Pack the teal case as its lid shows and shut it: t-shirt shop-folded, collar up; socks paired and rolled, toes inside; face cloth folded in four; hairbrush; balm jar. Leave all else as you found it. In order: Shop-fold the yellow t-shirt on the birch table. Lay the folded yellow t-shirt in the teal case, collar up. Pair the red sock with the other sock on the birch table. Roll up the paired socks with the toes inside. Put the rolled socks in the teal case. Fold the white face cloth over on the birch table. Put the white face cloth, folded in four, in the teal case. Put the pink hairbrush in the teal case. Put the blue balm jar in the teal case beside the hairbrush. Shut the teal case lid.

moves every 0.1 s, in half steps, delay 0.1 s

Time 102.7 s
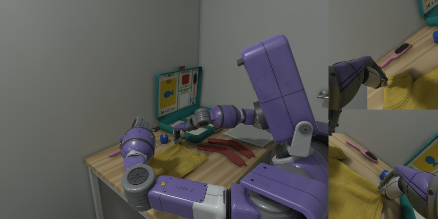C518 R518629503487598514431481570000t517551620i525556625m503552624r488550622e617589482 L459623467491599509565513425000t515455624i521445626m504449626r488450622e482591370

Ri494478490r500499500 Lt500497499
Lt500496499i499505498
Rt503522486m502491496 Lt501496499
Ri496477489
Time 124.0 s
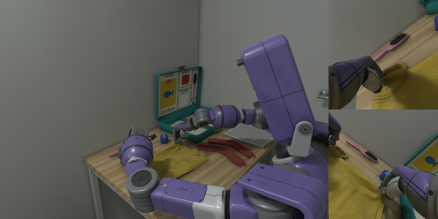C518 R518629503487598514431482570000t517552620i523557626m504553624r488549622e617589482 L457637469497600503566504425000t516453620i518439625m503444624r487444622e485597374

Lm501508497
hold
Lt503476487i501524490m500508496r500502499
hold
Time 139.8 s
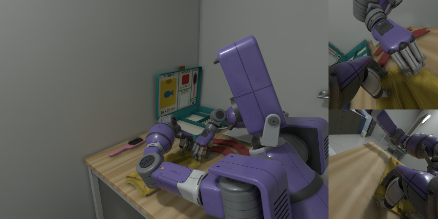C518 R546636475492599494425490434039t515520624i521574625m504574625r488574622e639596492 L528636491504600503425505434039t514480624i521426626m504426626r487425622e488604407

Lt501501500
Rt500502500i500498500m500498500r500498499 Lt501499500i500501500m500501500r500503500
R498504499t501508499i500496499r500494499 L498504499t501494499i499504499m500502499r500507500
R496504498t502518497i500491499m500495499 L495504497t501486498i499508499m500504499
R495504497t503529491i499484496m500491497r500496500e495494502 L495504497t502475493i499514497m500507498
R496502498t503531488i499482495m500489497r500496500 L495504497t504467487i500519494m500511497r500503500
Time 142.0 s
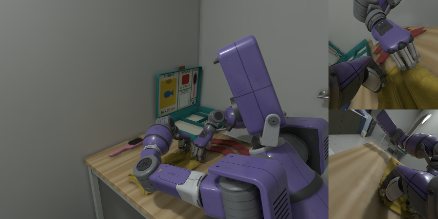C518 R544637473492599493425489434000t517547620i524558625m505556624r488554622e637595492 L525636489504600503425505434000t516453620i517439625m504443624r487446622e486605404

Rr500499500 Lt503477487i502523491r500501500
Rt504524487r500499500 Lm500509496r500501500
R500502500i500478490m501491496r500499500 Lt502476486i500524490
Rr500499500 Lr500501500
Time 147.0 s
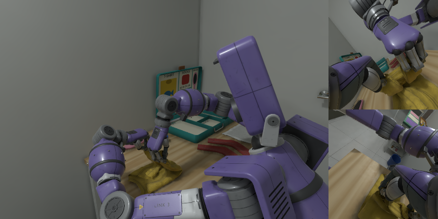C518 R498612435527593524430536438000t515548621i523556626m504556626r487549622e565568474 L480612455537587532435549442000t517453620i516440625m504445624r487447622e469609365

R477526479504500497500 L476528481506500492500
R476530481504500497500 L476530481505500494500
R478530482502500496500 L479530485505500494500
R479530483502500496500 L480530486505502494500
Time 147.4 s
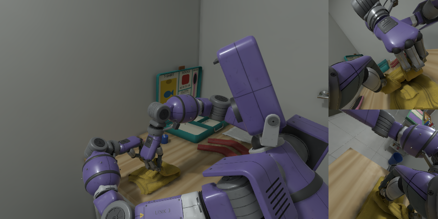C518 R492618430530592526431539440000t515548621i523556626m504556626r487549622e557571467 L474618450542583538438556445000t517453620i516440625m504445624r487447622e470614360

R482530487504500497500 L482532487505502494500
R484530487504500497500e482504478 L484530487505500494500
R491518491e487500485 L491518491
hold
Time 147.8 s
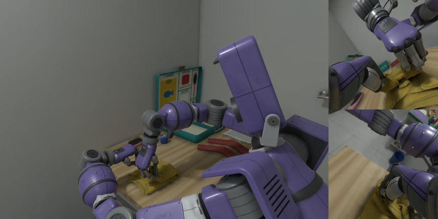C518 R488624427532591528432542440000t515548621i523556626m504556626r487549622e554573463 L471624448546579540440561448000t517453620i516440625m504445624r487447622e471617360

hold
R500500500
hold
hold
R496508498 L496508498
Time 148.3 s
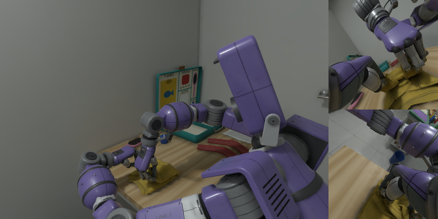C518 R488625427532591528432542440000t515548621i523556626m504556626r487549622e553573462 L470625447546579540441561448000t517453620i516440625m504445624r487447622e471617359

R492516494 L492516494
R490518493 L490518493
R492514494 L492516494
R495510497499500502500 L495510497499500502500
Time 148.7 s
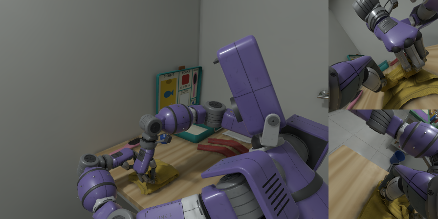C518 R487627426532591528432542440000t515548621i523556626m504556626r487549622e552574461 L469627446546579540441561448000t517453620i516440625m504445624r487447622e472618359

R496504498498500504500 L498504499496500503500t503476487
R500500500495500506500t504518491i497483493m500490495r500502500 L500500500494500508500t502483492i504520492m501506497r500499500
R504498502492500507500t501502499i497493497m500496497r500506500 L502496501492500512500t499500500i504510497m500500499r500495500
R504496504491500509500t500486503i498504499m500504499r500511500 L504494504490500511500t497513504i503501500m500494501r500492499
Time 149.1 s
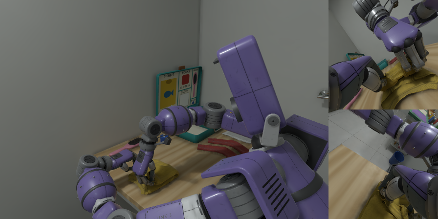C518 R486628425530592526431539439000t515548621i523557626m504556626r487550622e552576462 L468629446544581539439559447000t518453621i518439626m504445624r487447622e471617359

R504496504493500510500t501488504i498501500m501501499r500506500 L504494504490500511500t496514504m500494502r500494500
R504496504494500508500t502483504i499506500m501507500r500508500 L504496504490500511500t497518503i501493500m500491501r500492500
R504496504492500507500t501493501i500503500m500503500r500503500 L504496504490500511500t499506501i500497500m500498500r500498500e493480501
R504496504492500507500t500492500i500507500m500507500r500508500 L504494504490500511500t500506500i500494500m500495500r500494500
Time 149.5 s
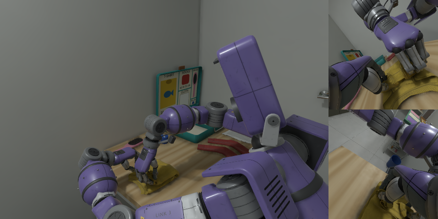C518 R487628426523595520428530437014t515532625i520561625m504561625r487561622e557577468 L469628447536588532434548442018t514470625i521438625m504437625r487437622e470613360

R504496504494500508500t500500499i500501500m500501500r500501500 L504494504490500511500t501500499i500498500m500499500r500498500
R504496504494500508500t500496500i500505500m500505500r500506500 L504496504490500511500t500505499i500493500m500493500r500493500
R506498505495500506500t500499500i500502500m500502500r500502500 L506496505493500510500t500501500i500498500m500498500r500498500
R504498504493500505500t500493500i500507500m500507500r500507500 L506494505493500510500t500506500i500494500m500494500r500494500
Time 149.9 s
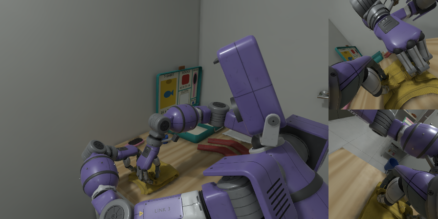C518 R487627427517597515427523436023t515528625i521566625m504566625r487567622e560578472 L470627447529592525430538439026t515474624i521432625m504432625r487432622e469610361

R504498504493500505500t500498500i500502500m500502500r500501500 L504496504492500507500t500503500i500498500m500498500r500497500
R505498503496500504500t500494500i500506500m500506500r500506500 L504496504492500507500t500507500i500493500m500493500r500493500
R504498504496500504500t500498500i500502500m500501500r500502500 L504496504494500508500t500502500i500498500m500498500r500498500
R504496504496500504500t500493500i500507500m500506500r500507500 L507496504495500506500t500506500i500494500m500494500r500494500
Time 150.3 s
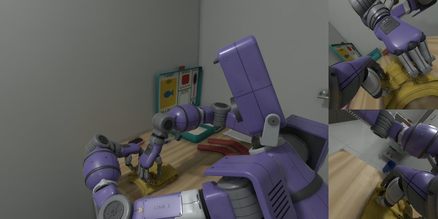C518 R488627427514598512426518435031t515524625i521570625m504570625r487570622e563580474 L471626448524595520428531438035t515478624i521428625m504428625r487427622e469609362

R504498504496500504500t500494500i500506500m500506500r500506500 L504496504495500506500
Rt500495500
hold
hold
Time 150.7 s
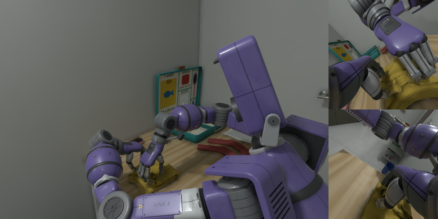C518 R489626428511599509426514435046t515517625i521578626m504578625r487578622e565581477 L471625449519597517427526437046t514484624i521422625m504422625r487422622e468607364

hold
hold
hold
hold
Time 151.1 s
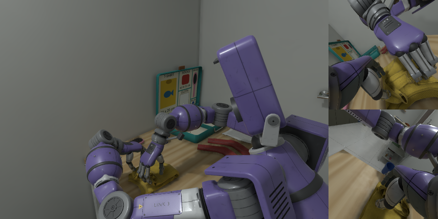C518 R489626428511599509426514435046t515516625i521578626m504578625r487578622e565581476 L471625449519597517427526437046t514484624i521422625m504422625r487422622e468607363

hold
hold
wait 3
R499498502496500504500t500498500i500502500m500502500r500502500 L505498498495500506500t501502500i500499500m500499500r500499500
R500498504492500512500e517504515 L509498496490500511500i500498500m500498500r500498500
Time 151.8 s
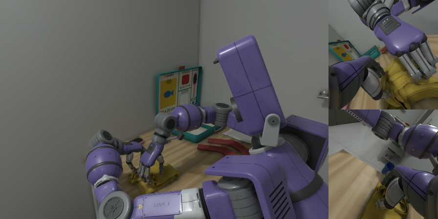C518 R489626428510599509426514435047t515516625i521578626m504578625r487578622e565581476 L471626449519597517427525436047t514484624i521422625m504422625r487422622e468607363

R502500505488500514500t500496500i500503500m500503500r500503500 L512496495487500513500t500503500i500498500m500497500r500498500
R501500503488500514500t500498500 L510496494487500513500i500498500r500498500
R498502504487500512500t500496500i500504500m500504500r500504500 L509498496487500516500t500503500i500498500m500498500r500498500
R500502504487500513500t500498500i500502500m500502500r500502500 L508498497487500516500i500498500m500498500r500498500
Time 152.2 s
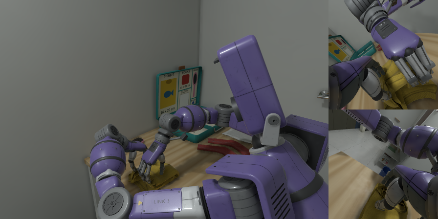C518 R488626429499600499425499434054t515513625i521582626m504582625r487582622e570585481 L473625447507600507425510435053t515487624i521419625m504419625r487419622e468604364

R501504503488500514500t500496500i500503500m500503500r500503500 L510500498486500515500t500503500i500497500m500497500r500497500
R499506502487500516500 L508500497485500517500
R496510498486500515500i500502500m500502500r500502500 L506502496485500517500t500503500i500497500m500498500r500497500
R493514496486500515500 L504504497485500517500m500498500
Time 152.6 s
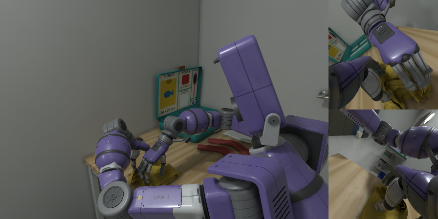C518 R488627428488599490426484435061t515509625i521585626m504585625r487585622e575591484 L474625446494600496425493434059t515490624i521416625m504416625r487416622e468601367

R487512491489500513500 L497510492482500518500i500498500
R483506485492500507500 L490512488484500519500
R477502479 L484508483489500513500
R471500474 L477502479495500506500
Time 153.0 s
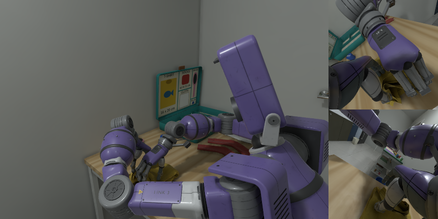C518 R484629425482597484427476436061t515509625i521585626m504585625r487586622e574596483 L472627443482597485427477436062t515491624i521414625m504415625r487415622e468599369

R469500473e468492479 L469498473
R470500476e470490480 L465498471
R470500476 L465500471501500498500e495494475
R471502474 L467500472502500496500e496494471
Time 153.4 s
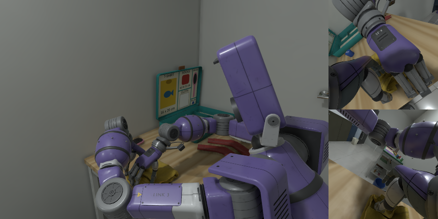C518 R477629420482597484427476436061t515509625i521585626m504585625r487586622e567595479 L465627437482597485427476436062t515491624i521414625m504415625r487415622e467598364

R469502473 L465502471504500496500
R469504473503500499500 L467506472
R469508473504500497500 L467510472502500496500
R469508473 L465510471
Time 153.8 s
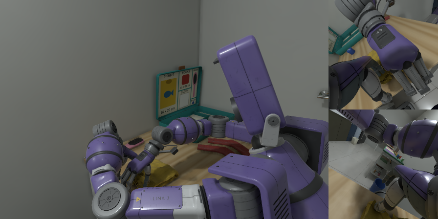C518 R470630414483597485427478436061t515509625i521585626m504585625r487586622e560594472 L458628431485598487426480436062t515491624i521414625m504415625r487415622e466598359

R475506478503500499500 L468512475503500499500
R483502485 L471512477504500497500
R491496491501502498500e489486490 L477506479
R494490495e494478495 L483500485502500496500
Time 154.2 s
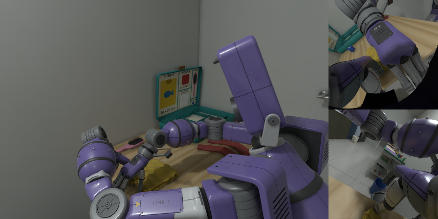C518 R466630410485598486426479436061t515509625i521585626m504585625r487586622e556593468 L452630426487598489426483435062t515491624i521414625m504415625r487415622e466599355

R497484496500500500500e496476498 L487492489504500497500
R500478496e498476499 L489486490504500497500
R500474496e500478500 L491478491504500496500
R500470496 L492472494
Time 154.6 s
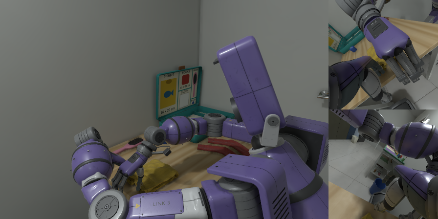C518 R466627410485598486426479436061t515509625i521585626m504585625r487586622e555589467 L450628424489599491425486435062t515491624i521414625m504415625r487415622e466598354

R502468496 L494468495502500496500
R502464496 L495464497503500495500
R502464496e501468498 L497464496
R501466498e504462500 L499464497504500497500
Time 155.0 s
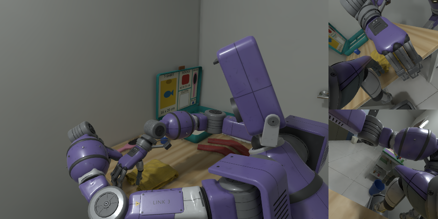C518 R466620409485598486426479436061t515509625i521585626m504585625r487586622e555585467 L448621423493599493425490435062t515491624i521414625m504415625r487415622e466596355

R503478499e501472498 L498478499
hold
L500500500
hold
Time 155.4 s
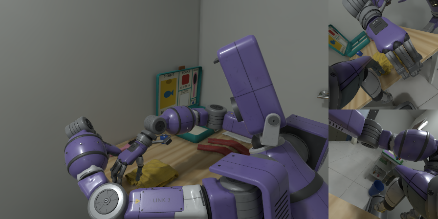C518 R466616409485598486426479436061t515509625i521585626m504585625r487586622e555580467 L448617423493600494425491435062t515491624i521414625m504415625r487415622e466594355

R502498501
R516492508500502500500 L501498503502500496500
R533484514501502498500 L503496504505500494500
R542480519504504497500 L506494505505500494500
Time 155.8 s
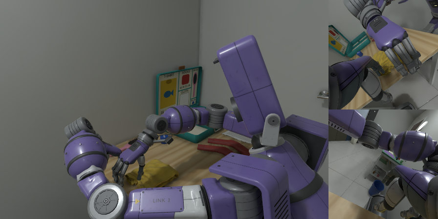C518 R470614410485598487426480436061t515509625i521585626m504585625r487586622e558578470 L449617424496600496425494434062t515491624i521414625m504415625r487415622e466594355

R542478519 L506494505505500494500
R544478520502504496500 L508496506508500493500
R546480521502504496500e536472527 L507496508508500493500
R547480522502504496500 L509496509506500492500
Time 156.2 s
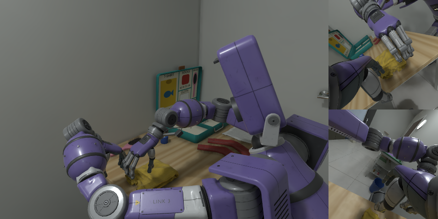C518 R478610414486598489424482438061t515509625i521585626m504585625r487586622e563575474 L450616425500600501425501434062t515491624i521414625m504415625r487415622e466595355

R548482524502504496500 L512496508505500494500t500501500m500499500r500499500
R552482526502504496500 L514496512504500496500
R554484527502504496500 L516496513i500499500
R555488530502506496500 L521496515502500496500
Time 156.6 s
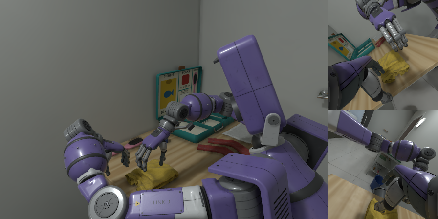C518 R489606419488599491421485440061t515509625i521585626m504585625r487586622e573570481 L453615427504600504425506434063t515492624i521414625m504414625r487414622e466596355

R555492532502506496500e556480526 L525496517t500501500m500499500r500499500
R559494534503506495500e559482525 L527496518502500496500e499498497
R563494536503508495500 L530494520504500497500t500501500m500499500e499498497
R565494535503510495500 L533494519504500497500
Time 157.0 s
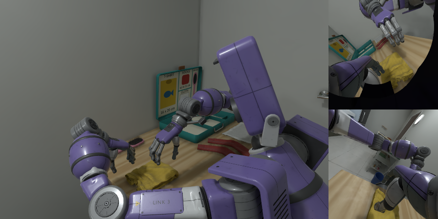C518 R504604427490599493417488445061t515509625i521585626m504585625r487586622e588566488 L459613432507600506425509434064t515493624i521413625m504413625r487413622e466596356

R566496538503510495500 L537498521502500496500t500501500i500499500m500499500r501499500
R567496540503508495500 L538496523502500496500
R570496539503508495500 L538496523504500497500t500501500i500499500m500499500r500499500
R569496541503510495500e575496511 L536498522504500497500
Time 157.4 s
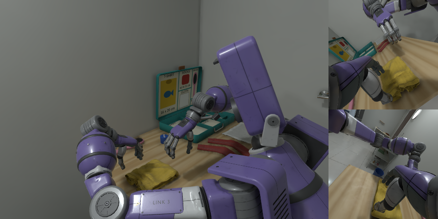C518 R517604434492600495414491450061t515509625i521585626m504585625r487586622e599566491 L466613436509599507425511435066t515493624i521413625m504413625r488412622e466597357

R569496541503510495500e577498507 L534498522t500501500i500499500r500499500
R566498542501508494500e576504505 L532500521501500498500
R565498544503508495500 L534502522
R562498542503508495500 L532502521500500500500
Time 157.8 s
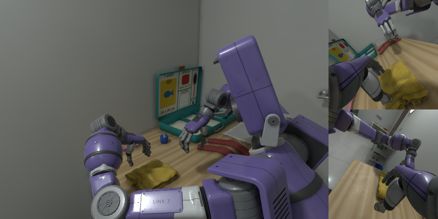C518 R532603443496600497410495456061t515509625i521585626m504585625r487586622e617567493 L474613440510599509425513435067t515494624i521412625m504412625r488411622e466598359

R559498543503510495500 L530500520499500502500t500501500m500499500
R556500544503508495500 L529502519
R554500545503508495500 L529502519499500502500
R547500544502508496500 L527502518
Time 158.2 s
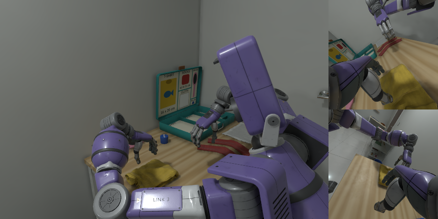C518 R546603454499600500407499463061t515509625i521585626m504585625r487586622e636571491 L481613445509599508425512435068t515495624i521412625m504411625r488411622e467599363

R544500542501510498500 L527502518r500499500
R543502544501510498500e555514483 L525504517499500502500
R540504545501510498500e552510481 L523504516
R535504542500510500500 L523502516
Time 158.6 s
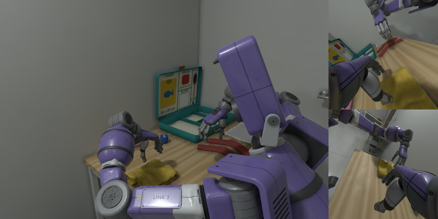C518 R556603463500600500405500470061t515509625i521585626m504585625r487586622e648574488 L487614449507599507425510434068t515495624i521412625m504411625r488411622e467600366

R532504543500510500500 L524504514497500501500
R529506544500510500500 L522506513
R528506543501510498500 L520504514i500499500
R527506540501508498500 L518504513
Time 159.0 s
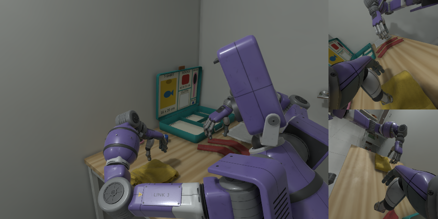C518 R562604473500600500403500477061t515509625i521585626m504585625r487586622e656578484 L492615452507600506425509434068t515495624i521412626m504411625r488411622e468600369

R524506537500508500500 L517504511
R515504523 L513502506
R504502509 L505500503499500502500
hold
